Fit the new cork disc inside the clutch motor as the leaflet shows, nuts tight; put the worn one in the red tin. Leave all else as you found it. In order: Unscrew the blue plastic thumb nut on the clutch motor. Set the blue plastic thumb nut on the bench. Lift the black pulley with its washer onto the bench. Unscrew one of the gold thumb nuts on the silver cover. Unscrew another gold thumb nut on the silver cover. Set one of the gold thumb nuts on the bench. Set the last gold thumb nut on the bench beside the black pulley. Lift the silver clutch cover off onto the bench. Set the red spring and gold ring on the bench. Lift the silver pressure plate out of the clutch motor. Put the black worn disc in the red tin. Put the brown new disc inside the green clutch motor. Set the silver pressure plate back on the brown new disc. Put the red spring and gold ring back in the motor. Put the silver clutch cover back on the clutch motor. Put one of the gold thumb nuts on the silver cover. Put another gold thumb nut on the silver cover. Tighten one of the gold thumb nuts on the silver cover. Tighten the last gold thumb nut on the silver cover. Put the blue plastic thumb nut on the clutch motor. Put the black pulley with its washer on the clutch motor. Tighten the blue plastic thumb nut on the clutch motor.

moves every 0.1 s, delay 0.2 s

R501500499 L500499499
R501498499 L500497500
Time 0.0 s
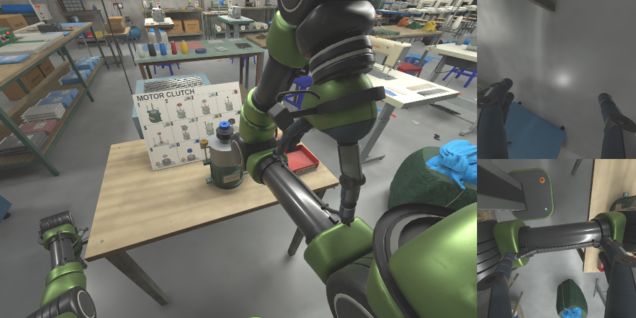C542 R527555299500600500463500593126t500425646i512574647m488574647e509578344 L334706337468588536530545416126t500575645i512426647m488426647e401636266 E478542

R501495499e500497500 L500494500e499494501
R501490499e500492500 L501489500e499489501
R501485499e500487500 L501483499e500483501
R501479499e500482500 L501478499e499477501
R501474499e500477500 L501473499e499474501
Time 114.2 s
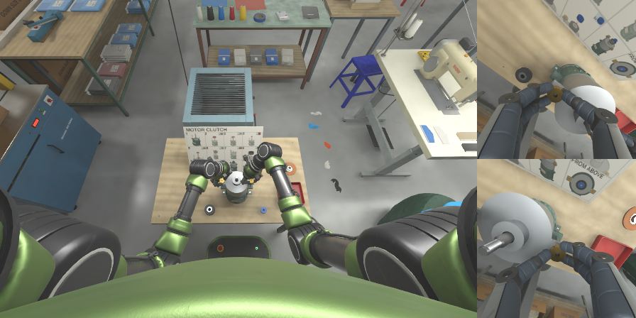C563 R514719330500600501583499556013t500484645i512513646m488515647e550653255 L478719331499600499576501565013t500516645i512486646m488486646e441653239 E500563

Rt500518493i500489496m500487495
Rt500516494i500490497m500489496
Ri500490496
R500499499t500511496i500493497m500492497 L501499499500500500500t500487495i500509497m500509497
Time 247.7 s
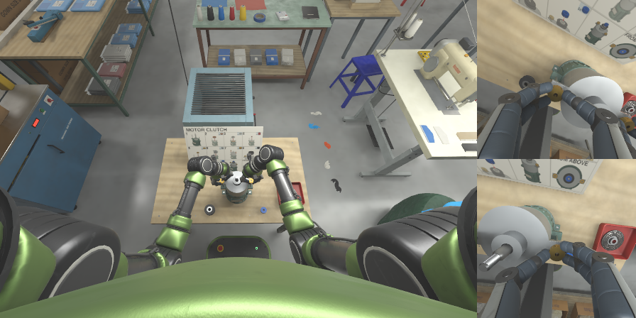C563 R514719331501600499599499515014t500483646i512514646m488515646e551653250 L478719331499600500597501526014t500516645i512486646m488485646e442654242 E500563

R501499499502565501500t500519492i500487495m500488496 L499499498499565500500t500483493i500512496m500511496
R501499499502548501500t500508497i500494498m500495498 L499499498499548500500t500493497i500505498m500505498
R500499499502525500500t500499500i500501500m500501500 L500498499500525500500t500501500i500499500m500499500
R500499499501493500500t500498500i500502500m500502500 L500498499500493500500t500502500i500498500m500498500
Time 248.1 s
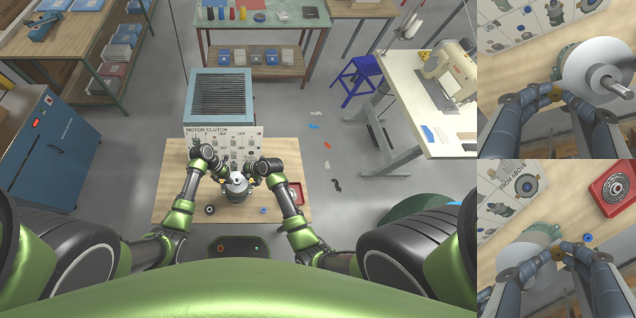C563 R514719331501600499580498440013t500484645i512513646m488515646e554654239 L478719330500600501586500449013t500516644i512486646m488485646e445653255 E500563

R499498498500465500500t500497500i500503500m500503500 L500498500500465500500t500503500i500497500m500497500
R499498499500444500500t500497500i500504500m500504500 L500498500500444500500t500504500i500497500m500497500
R499498499500434500500t500494500i500507500m500506500 L500498500500434500500t500505500i500494500m500496500
R499498499500429501500t500494500m500504500 L500498500500430499500t500505500m500496500
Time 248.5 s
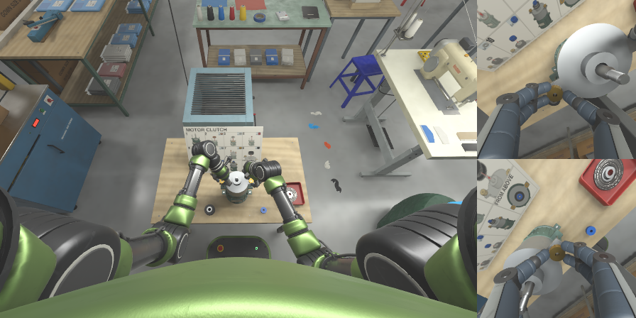C563 R514719331501600499575499434018t500481646i512516647m488517646e554653238 L478719331500600501582500443019t500518645i512483646m488482646e445653256 E500563

R500498499500428501500t500497500 L500499500500428499500t500503500
R500498499500429501500m500501500 L500499500500429499500t500501501
R500499499499431501500t500501500 L500499500501431499500m500499501
R500500499499442500500t500505500i500495500m500496500 L501499500502443499500t500496501i500504501m500504501
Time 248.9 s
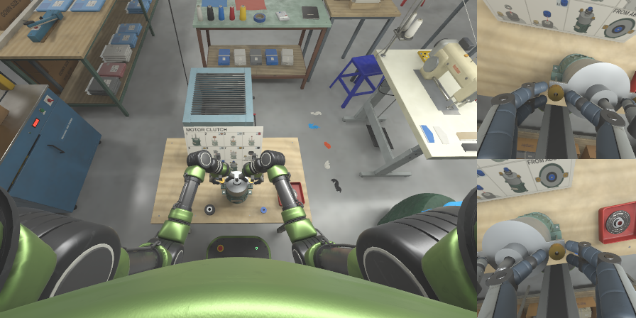C563 R514719331501600500600499505030t500475646i512522647m488522646e551653248 L478719331499600500599501516029t500524645i512478646m488478646e442654245 E500563

R500500499499463500500t500505500 L501500500502464499500t500495500i500504500
R500500499t500505500i500495500m500496500 Lt500495500i500505500m500505500
Rt500505500i500495500m500496500 Lt500495500i500506500m500506500
R500500499500510500500t500505500i500495500m500496500 L501500498500509500500t500495500m500506500
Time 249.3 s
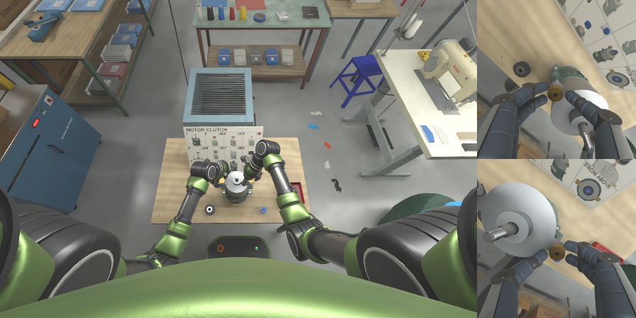C563 R514719331500600501574499567024t500479646i512519647m488520646e548652259 L478719331500600500567500575024t500521646i512480647m488480647e440653236 E500563

R500500499500530500500t500503500i500495500m500496500 L501500498500529501500t500495500i500505500m500501500
R500500500500549500500t500500499i500499500m500496501 L501500498500549501500t500498499i500502499m500503499
R500500500500562500500t500506498i500495498m500497499 L501501498500563500500t500490496i500508497m500509497
R500500500501569500500t500515494i500490496m500491496 L501500498500569499500t500482492i500512495m500514495
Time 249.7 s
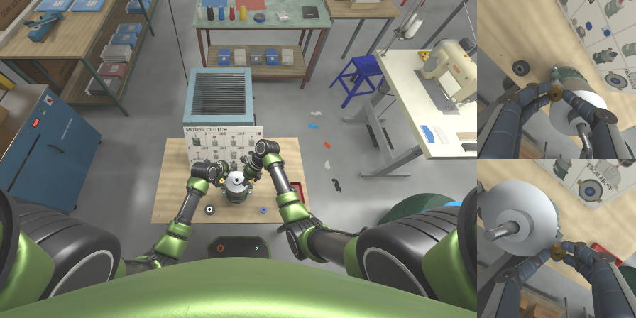C563 R514719331500600500579500562017t500482646i512516647m488516647e549652258 L478719331500600500571500570017t500517646i512484647m488483648e440653237 E500563

R500500500501572500500t500523490i500485494m500486494 L500500498500572499500t500484493m500512495
R500499500501572500500i500485494m500486494 L500499498500572499500
R501499500501569501500 L500499498500569500500t500484493m500512495
R501499500502564501500i500485494 L500499498500564500500t500481491i500513494m500514494
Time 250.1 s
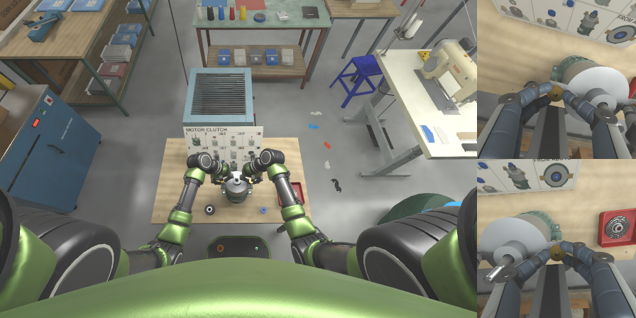C563 R514719331502600499600498492014t500483645i512514646m488514646e552654247 L478719331500600500600500504014t500516645i512486646m488485647e443654246 E500563

R500499500502546501500 L500499499499546500500t500480491i500515494m500515494
Rm500486494 L500499499499526500500
Rt500519492i500486495m500487495 Lt500482492i500514495
R500499499t500514494i500489496m500490496 Lt500486494i500510496m500511496
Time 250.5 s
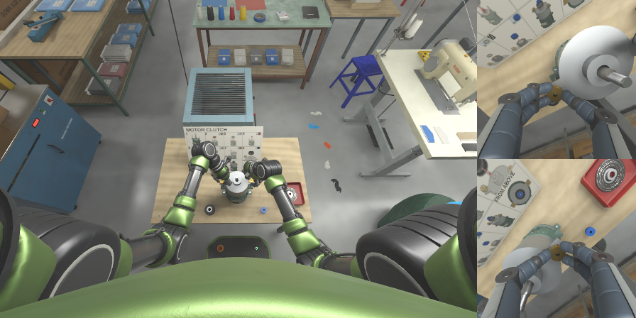C563 R514719331500600499569499428013t500484645i512514646m488515646e555653238 L478719330500600501577500436013t500516645i512486646m488485646e445653257 E500563

hold
hold
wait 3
R500500499
hold
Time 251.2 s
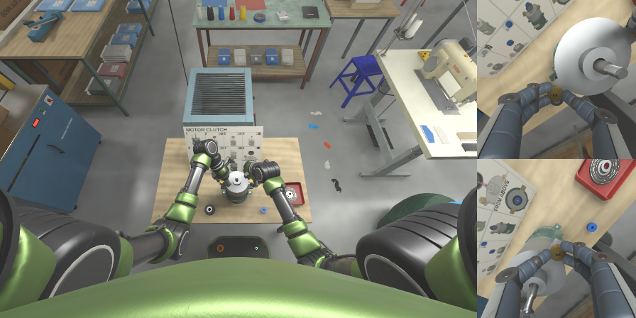C563 R514719331500600500563500423013t500484645i512514647m488515646e555653237 L478719331500600500571500430013t500516645i512485646m488485647e446652259 E500563

hold
Rt500508497i500494498m500494498 Lt500492497i500506498m500506498
R500500499500496500500t500501500i500499500m500499500 L500499499500495500500t500499500i500501500m500501500
R500499499500478500500t500499500i500501500m500501500 L500498499500478500500t500501500i500499500m500499500
R500499498500458500500t500498500i500502500m500503500 L500498500500458500500t500502500i500497500m500498500
R500499498500441500500t500497500i500503500m500504500 L500498500500442500500t500503500i500496500m500497500
R499498498500433500500t500494500i500507500m500506500 L500498500500433499500t500506500i500494500m500494500
R499498499500429501500t500494500m500505500 L500498499501429499500t500506500i500494500
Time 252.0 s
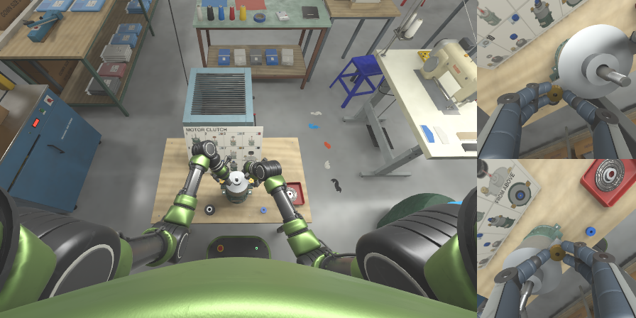C563 R514719331501600499577499436018t500482646i512516647m488517646e554653239 L478719331500600500584500445018t500518645i512484647m488483647e445653256 E500563

R499498499500428501500 L500499499501428499500t500504500i500496500
R500499499499429501500t500499500 L500499499501430500500t500501500
R500499499499431500500t500501500i500499500m500499500 L500500500501432500500i500501500m500502499
R500500499499446500500t500505500i500494500m500495500 L501500500501447499500t500495500i500505500m500506499
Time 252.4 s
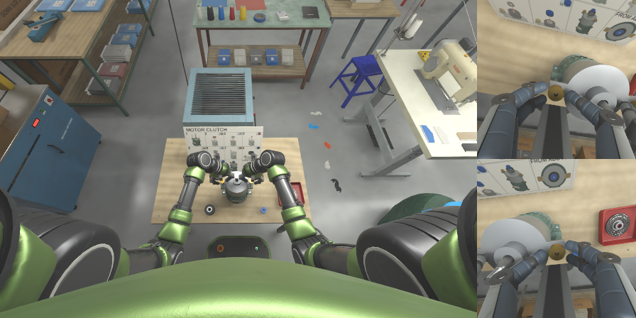C563 R514719331501600500600499509030t500475646i512522647m488522646e551653249 L478719331500600500598501521030t500524645i512478647m488478647e442654244 E500563

R500500499499468500500t500505500 L501500500502468499500
Rt500505500i500494500m500495500 L501500500501487499500t500495500i500505500m500505500
R500500499500498500500t500505500i500494500m500495500 Lt500495500i500505500m500504500
R500500499500513500500t500505500i500494500m500495500 L501500498500513500500t500495500i500505500m500499500
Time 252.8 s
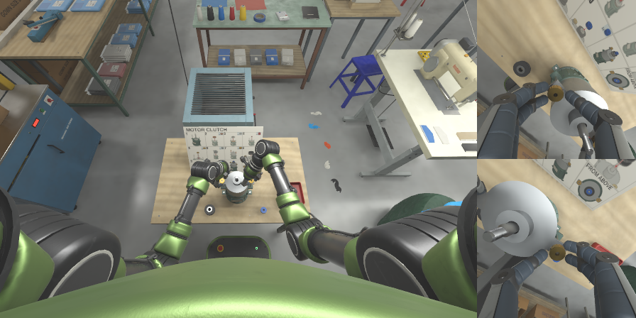C563 R514719330500600500574499568023t500479646i512519647m488519646e548652259 L478719331500600500566500575023t500521645i512481647m488481646e440653236 E500563

R500500499500533500500t500505500i500499499m500495500 L501500498500533500500t500495500i500505500
R500500500500552500500t500507497i500494497m500495498 L500500498500552500500t500497499i500503499m500503499
R500500500500564500500t500514493i500488494m500489495 L500500498500564500500t500489495i500508496m500510497
R500500500501570500500t500521489i500482493m500484493 L501500498500570500500t500482491i500513494m500515495
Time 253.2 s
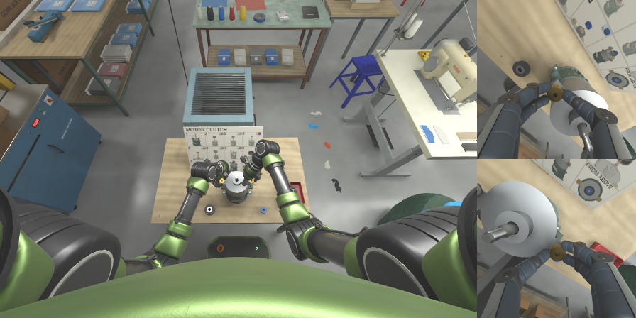C563 R514719331501600500580500560016t500482646i512516648m488516647e549652258 L478719331500600500573500569017t500517646i512484647m488482647e440653237 E500563

R500499500501572500500i500484494m500486494 L501500498500573499500t500478489i500515493m500515494
R501499500502572500500t500520491m500486494 L500499498500572499500i500514494
R501499500502569501500 L500499498500569499500t500480491
R501499500502561501500t500514494i500489496m500490496 L499498498500561500500t500486494i500510496m500510496
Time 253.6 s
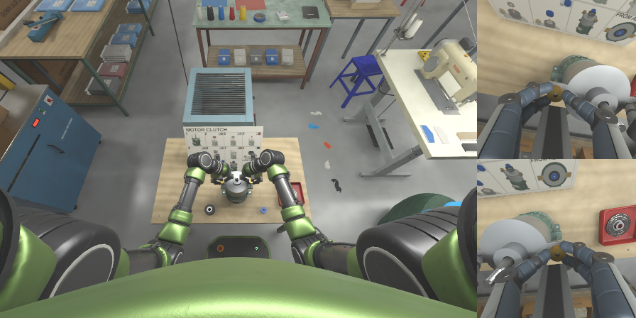C563 R514720331502600499599498489013t500484645i512514646m488514646e552654246 L478719331499600500600501500013t500516645i512486646m488485646e443654246 E500563

R500499500502541501500t500504499i500497499m500497499 L499498498499542500500t500496498i500503499m500503499
R500499499502516500500t500499500i500501500m500501500 L500498499499517500500t500501500i500499500m500499500
R500498499501484500500t500498500i500502500m500502500 L500498499499484500500t500502500i500498500m500498500
R500498498500458500500t500497500i500503500m500503500 L500498500500458500500t500503500i500497500m500497500
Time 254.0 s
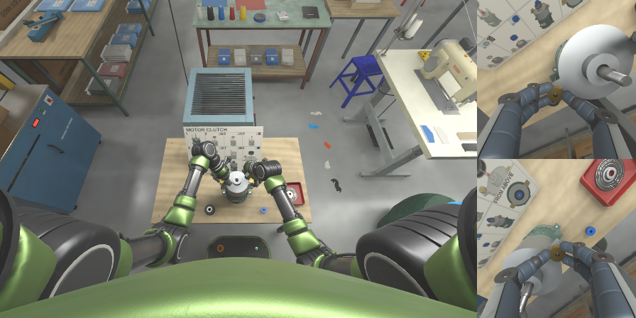C563 R514720331500600499568499427014t500483645i512514646m488515646e555653238 L478719330501600501576500435014t500516645i512486646m488485646e445653258 E500563

R499498499500440500500t500496500i500505500m500505500 L500498500500440500500t500504500i500495500m500496500
R499498499500432500500t500494500i500507500m500507500 L500498499500432500500t500506500i500493500m500496500
R499498499500429501500t500494500i500505500m500505500 L500498499500429499500i500495500m500496500
R500498499500428501500t500498500 L500499500500428499500t500502500
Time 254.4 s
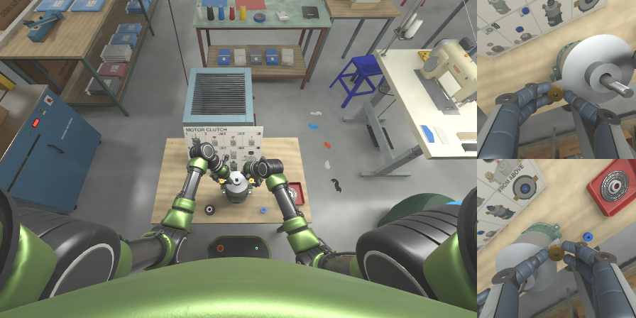C563 R514720331501600499588498452022t500479645i512518647m488518646e553654240 L478719331500600500593500462021t500520645i512482646m488481646e444653253 E500563

R500499499499429501500 L500499500501430499500
R500499499499432501500i500498500m500499500 L500500500501433500500i500501500m500501500
R499500499499449500500t500504500i500495500m500496500 L501500500502449499500t500496500i500504500m500504500
R500500499499470500500 L501500500502470499500
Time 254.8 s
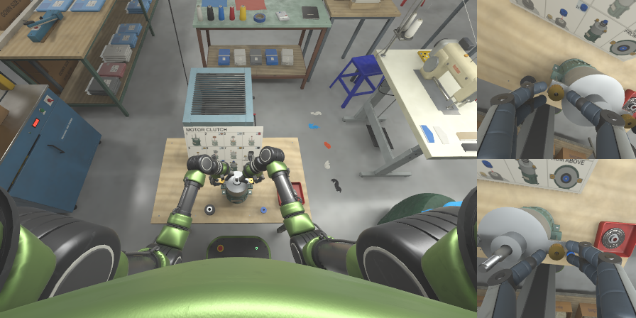C563 R514719331501600501595499531031t500475645i512522647m488523646e550653252 L478719331500600499591501542030t500524645i512477646m488478646e441654241 E500563

Rt500504500i500495500m500496500 Li500504500m500504500
R500500499500498500500t500504500i500495500m500496500 L500500498500498500500t500497500i500504500m500504500
R500500499500515500500t500504500i500495500m500496500 L500500498500515501500t500497500i500504500m500504500
R500500499500535500500t500504500i500495500m500496500 L500500498500535501500t500497500i500504500m500504500
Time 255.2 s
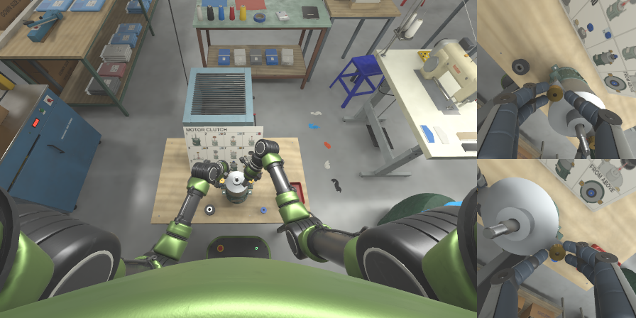C563 R514719330500600500572500570023t500479645i512518647m488519646e548652260 L478719331501600500564499577022t500520645i512481646m488481646e440653236 E500563

R500500500500554500500t500504500i500500499m500496500 L501500499500554500500t500499500i500504500m500499500
R500500499500565500500t500503499i500497499m500498500 L501500499500565500500t500501500i500504500
R500500500501571500500t500511495i500491496m500493497 L501499499500571499500i500499500m500499500
R500500500501573500500t500518491i500485494m500487494 L501499499500573499500t500492498i500505498m500506499
